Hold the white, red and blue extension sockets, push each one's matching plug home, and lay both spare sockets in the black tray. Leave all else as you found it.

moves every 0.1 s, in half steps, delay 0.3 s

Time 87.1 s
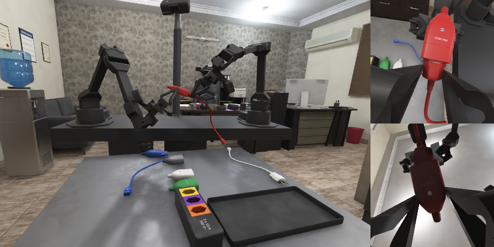C512 R490502424569429515486507599042 L501507418431572489482498598031

L523430494493498505500
L549418491493492505500
R502480500498498496500 L580416485495484506500
R502476496504490504500 L606442469495472506500
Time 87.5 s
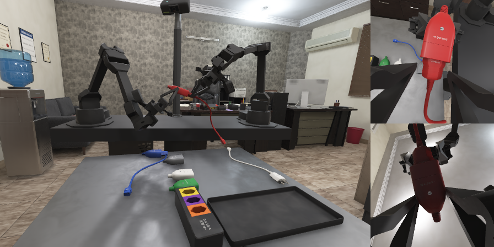C512 R490502424569429515486507599042 L501507419432572490483498599052

R503470488510478515500 L621476457499462506500
R505464476523464533500 L627498445497456506500
R506458462531456548500 L627508439497454506500
R509458453539454563500 L627512439495452506500
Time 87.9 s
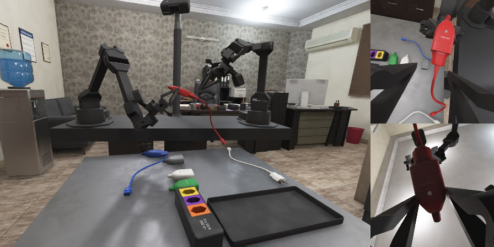C512 R491502424570431515483505598042 L513499417432572484475498597052

R514460447544454573500 L627514439495452506500
R516460443547464582500 L630514438493450505500
R517456439547474586500 L630512438494450503500
R517454435549492588500 L625508439494452503500
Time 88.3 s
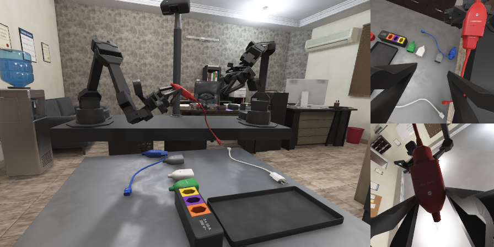C512 R493502419584450522462475589042 L532504408438572468453497588052

R518454431549508588500 L619506443494454503500
R519454432551526582500 L606510451494462501500
R521454434552538576500 L591512460496466502500
R521450434556550562500 L570508471496474502500
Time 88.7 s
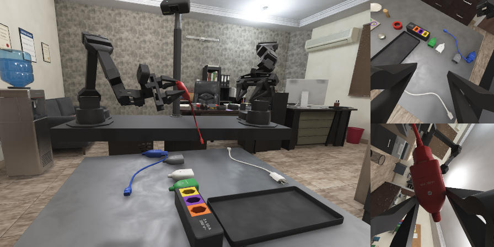C512 R496502410596489526474430566042 L552509398447571453432498573052

R523450438559558551500 L551506479498482502500
R526462445562560541500 L532502485498488502500
R528474449567560533500 L521500488
R527478457570558526500
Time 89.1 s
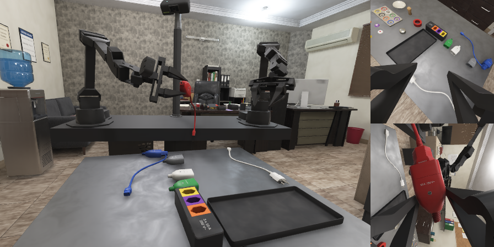C512 R499503399595528509524409534042 L566512393456571444421499561052

R528486463574556522500 L509494493498496500500
R527496471576552522500
R527496477578550525500
R526504483577552531500 L502492496
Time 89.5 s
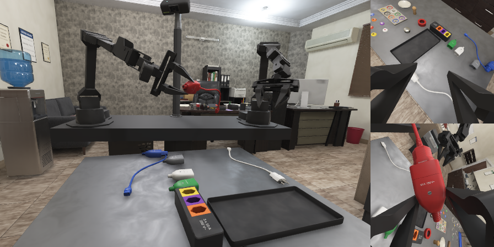C512 R502504392587549495547414481042 L569513391458570443419498558052

R523512488575558536500
R519526496568566542500
R512544503560572545500
R499572508547572545500
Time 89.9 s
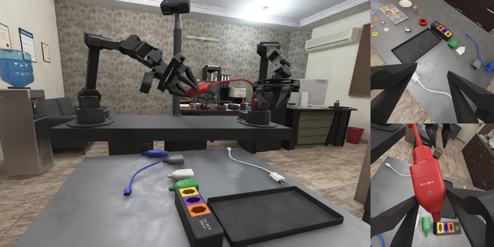C512 R505508388576565497545444430042 L569514391459571443418499557052

R487600513536568542500
R474616513523552533500
R464618514512536521500
R458620516505520513500
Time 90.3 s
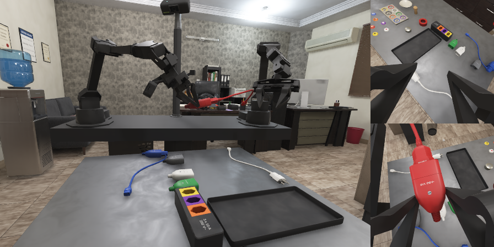C512 R505520389554584497520484403042 L569514391459571443418499557052

R456612515501512506500
R462596514498506502500
R468578513496502500500
R477556510
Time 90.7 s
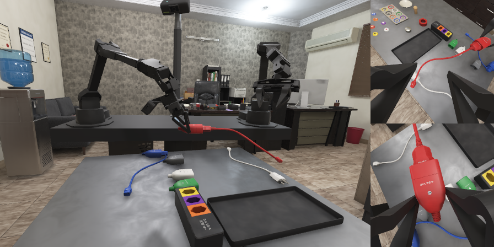C512 R499541392541591495502494400042 L569514391459571443418499557052

R485536506496500498500
R492518503
R498504500
R500496498
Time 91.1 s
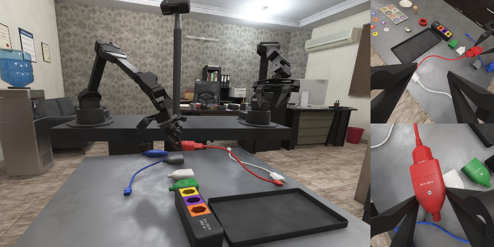C512 R494556395539592494500494400042 L569514391459571443418499557052

hold
R505488494
hold
R505486492496498498500
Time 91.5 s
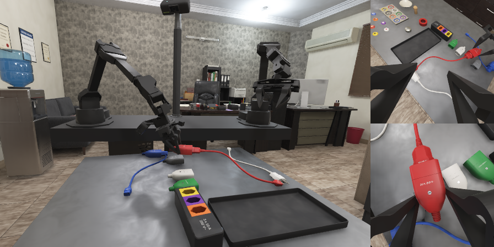C512 R492559395539592494500493400042 L569514391459571443418499557052

R503488490496490498500
R500494486496482498500
R490504483498468498500
R484512478498460498500
R480524478498460496500
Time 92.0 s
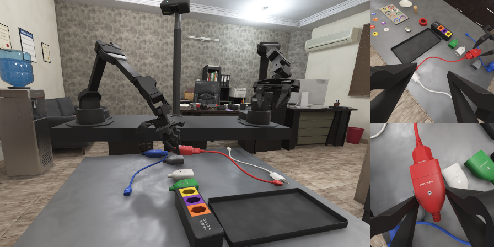C512 R492560396538592495503493400042 L569514391459571443418499557052

R484532480498468496500
R494534483499480494500
R504532484497490494500
R511522487
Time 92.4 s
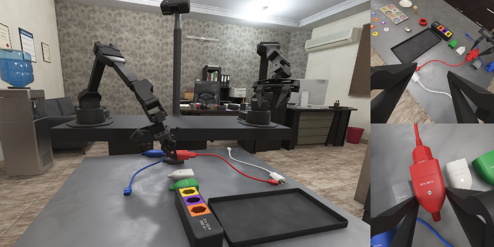C512 R488565395537593503525493404042 L569514391459571443418499557052

R513514487
R513502487
R513496487496500496516
hold
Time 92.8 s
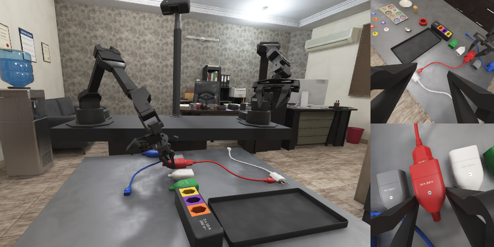C512 R486573394537593506532494405042 L569514391459571443418499557052

hold
hold
R513482489
hold
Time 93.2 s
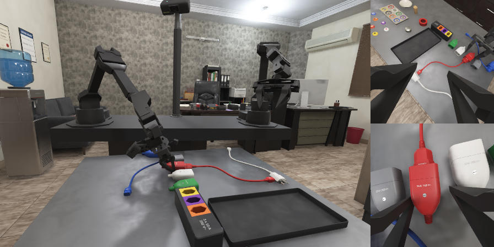C512 R486576394537593506532494405058 L569514391459571443418499557052

hold
R513460489 L502504496497492508500
R513438489495500493500 L504518496496484514500
R513420489 L506542499498474518500
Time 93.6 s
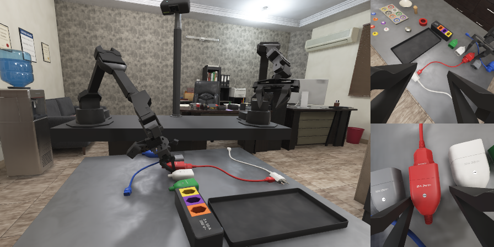C512 R486576394537593506532494405058 L569514391459571443418499557052

R516402486 L510558499500464520500
R507398487 L512570499502458516500
R501402488495502493500 L512574499505456513500
R498408482497504494500 L514576498510454505500
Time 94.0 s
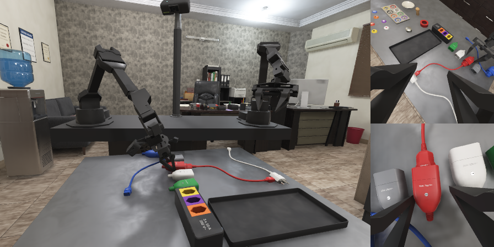C512 R486573394537593507532494405058 L570518391459568439414494551052

R498422466498508496500 L517580494514450500500
R501438450 L517582492519448494500
R513450437497508494500 L515584494523450490500
R519464434495508493497 L513578495527452489500
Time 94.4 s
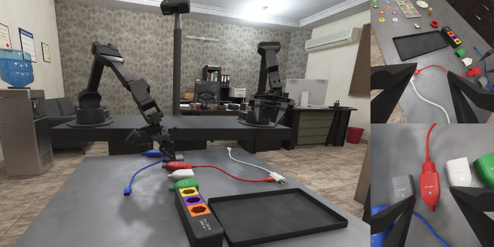C512 R486564394537593507532494405058 L572530390471568433405488529052

R521486440496508496500 L511574493535450490500
R520494446 L512578499543446493500
R519492452496506496500 L510574501545450497500
R517488456 L510562501542454503500
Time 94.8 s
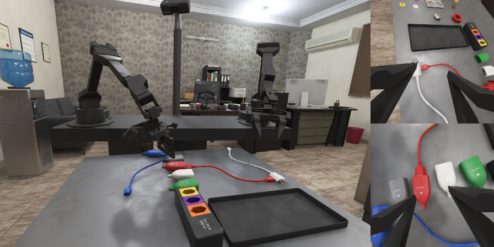C512 R486560387538592506528494404055 L575545391493578438400494504052

R516486462 L506544499534464506500
R514484467 L503528494523472507500
R511482473 L503514490513482505500
R511480477 L502502486508488505500
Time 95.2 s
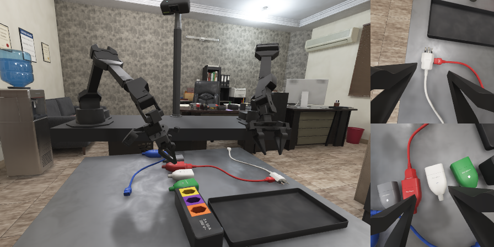C512 R488562382538592505526495404055 L578558392509591459403500478052

L500496486
R508480483496504496500
hold
hold
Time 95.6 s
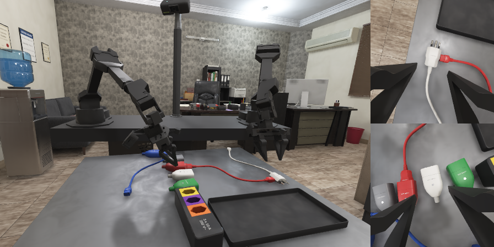C512 R489562379538592505526494404055 L579563393511595470405501468052

R515490488 L500500480
R521504490494500497500 L503516476494498501500
R527518491494500499500 L505530470
R531524495 L505536468
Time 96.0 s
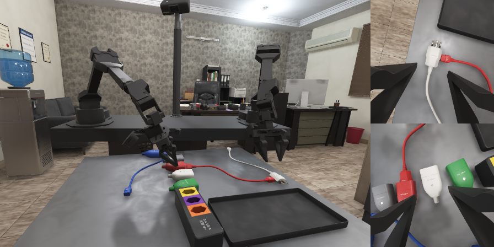C512 R489563379538592505525495403055 L579563393511595471406501467052

R532526497496498498500 L505536468
R532522497 L503532470494498501500
R527514495 L503524474
R525506495 L501514476
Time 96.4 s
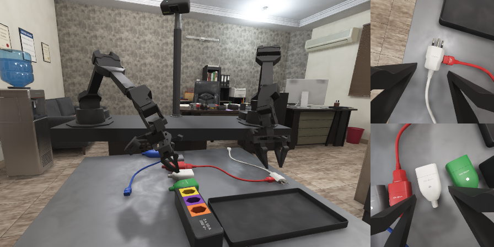C512 R491569379536593504525494403055 L580570392511595471406501467052

R523496494 L500506478
R521490494 L500498478
hold
L500490480
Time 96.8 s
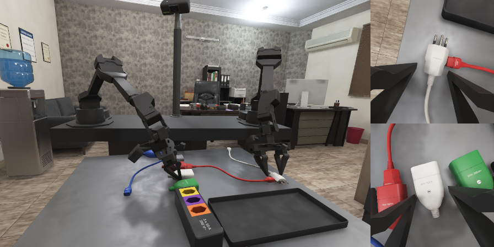C512 R492574379536593504526495404055 L580575390512595471406501467052

R519476494497500494460 L500490480494498501460
R519476494497500494460 L500490480494498501460
R517476494497498494460 L500490482494498501460
R517476492495498493490 L500490484494500503490
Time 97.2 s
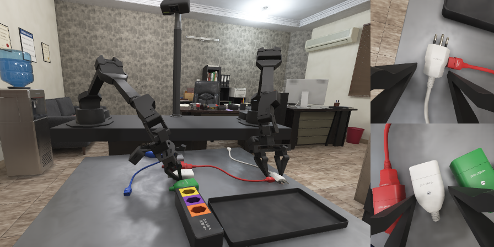C512 R493576379536593504526495404055 L580576390512595471406501467052

R517476492495498493490 L500490484496500504490
R515476492495500493490 L500490486496500504490
hold
R515478494496500496500 L499490488496498502500
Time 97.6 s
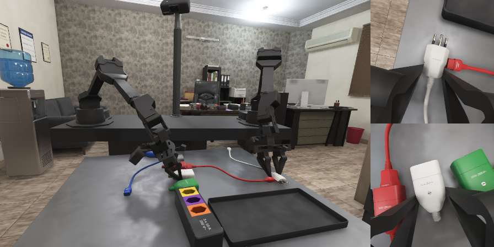C512 R493576379536593505526494404042 L580576389512595469406501466031

R513478495
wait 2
R509452489 L495464493496500502500
R504424482495502493500 L490436497494504503500
R500398482495504489500 L486400502481512506500
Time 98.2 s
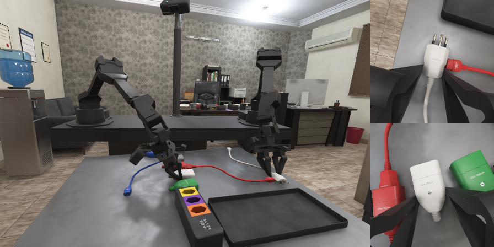C512 R493576379537593504526494404042 L580576389511595469406500466030

R496370479494506485500 L481366504467524508500
R492354485494510479500 L481348508453534511500
R490350499497512475500 L479338512444542514500
R495352526499510474500 L468340517442550518500
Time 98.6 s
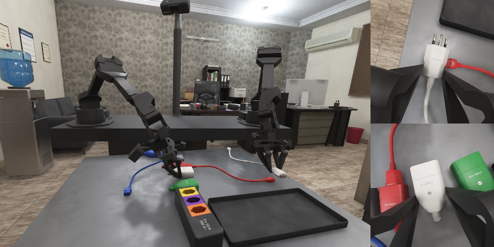C512 R492572380537593505526495404042 L580570390510594467405499469030

R501358550499506476500 L451348521445558520500
R503366569501502476500 L427362528451566523500
R505372581498500478500 L406372534457570524500
R505376585498500478500 L386380534462576520500
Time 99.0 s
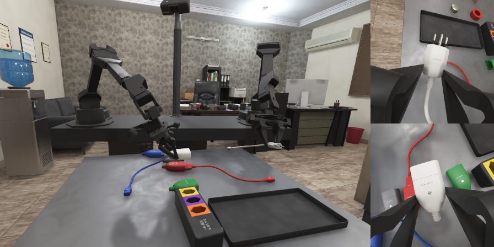C512 R490556381545589504520494402042 L577548393494582443401487492030

R503376585498500478500 L374380527466578516500
R501378583499500476500 L368388530471582511500
R499380582499500474500 L364390531473582507500
R499382580497498474500 L364392533478582502500
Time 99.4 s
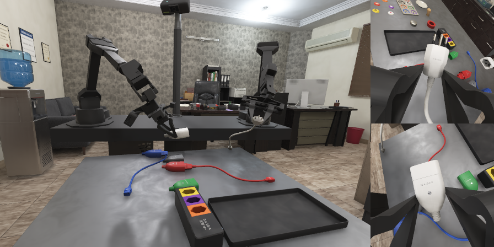C512 R488542393552585505518495402042 L563530397462566435408477531030

R499384580497498474500 L364398533480582496500
R498390576497498475500 L365402536481580490500
R499398568496498477500 L373410537482576484500
R498412558496498479500 L390416532484566484500
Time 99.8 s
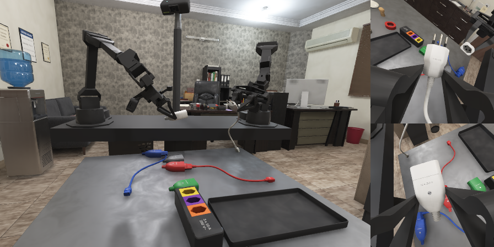C512 R487528406560580507518495402042 L543518402435558451430479568030

R499426546496498481500 L407424526484554484500
R500440534 L432438517485540486500
R501450524495500487500 L451452511487528491500
R502458516 L465462504489520495500
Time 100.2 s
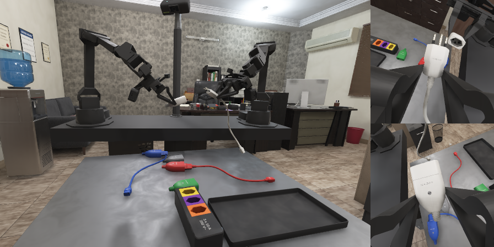C512 R487517416567574507518493402042 L524506408425561475461489591030

R501462512 L476468501
R501466508497500492500
hold
L490476497496502504500
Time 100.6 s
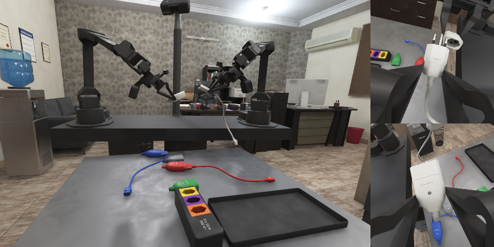C512 R486514420569572507518492402042 L517502411426566484475496597030

L490476497
hold
hold
hold
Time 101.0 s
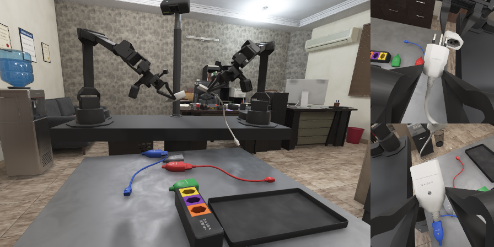C512 R486514420570571507518492402042 L517502411426566485477497597030

hold
hold
hold
hold
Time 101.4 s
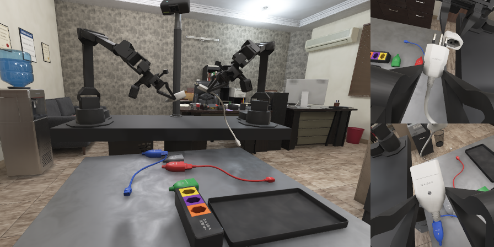C512 R486514420570571507518492402042 L517502411426566485477497597030

hold
hold
hold
hold
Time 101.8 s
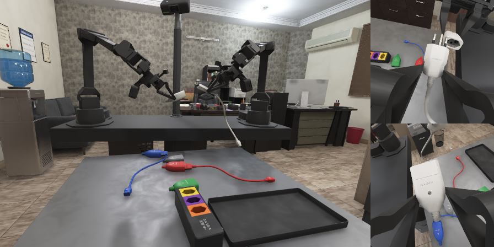C512 R486514420570571507518492402042 L517502411426566485477497597030

hold
hold
R506472499491486489500
R509474495486470484500
R509472495477450475500
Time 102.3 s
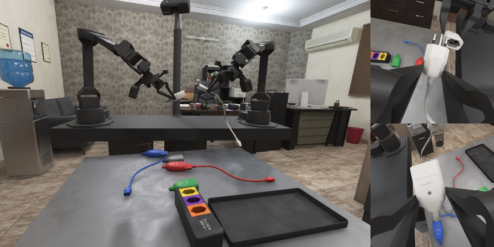C512 R486514420570571507518492402042 L517502411426566485477497597030

R509474493472436465500
R511468495465428452500
R510466499460424439500
R508468503457428429500
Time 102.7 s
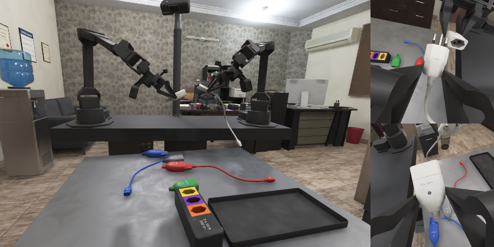C512 R486513421571569513532485406042 L517502411426566485477497597030

R506470505456436421500
R506470503455446413500
R504472504454456408500
R504472502452470404500
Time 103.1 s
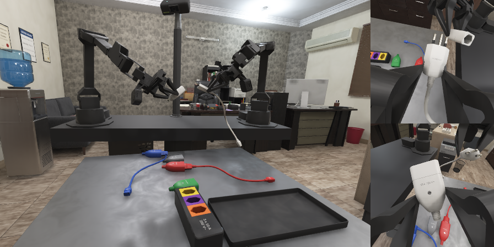C512 R487512422578553533559454434042 L517502411426566485477497597030

R504470502451480400500
R504470504449492400500
R505470507447502400500
R504470504444514403500
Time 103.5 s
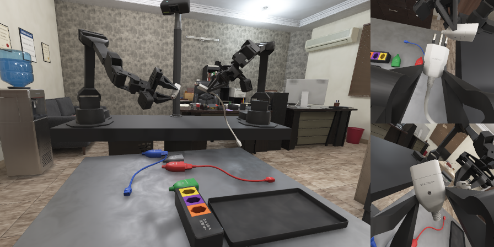C512 R487510423585525547541414469042 L517502411426566485477497597030

R504472504442524405500
R504474504439534409500
R504474504439542413500
R502474502438552419500
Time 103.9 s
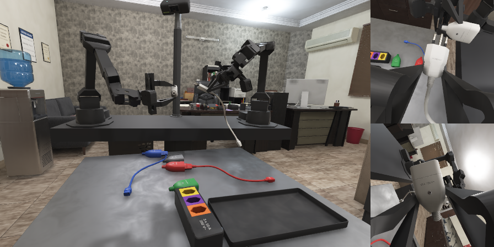C512 R488507424588492547490400501042 L517501411426566485477497597030

R500474502438558423500
R498476502438564427500
R498478502439568433500 L492480499
R498478500440572437500 L491492505498500500500
